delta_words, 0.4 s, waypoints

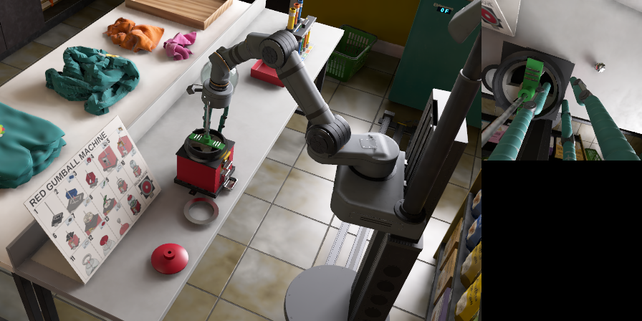R -12 1191 1436, -9 100 4, -59 -8 80, 50. Base. Camera 1362, 5 68 73, 100 -8 0

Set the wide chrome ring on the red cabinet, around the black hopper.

R left 1 down 7 away 2 tipaway 0 open 5 B500500500
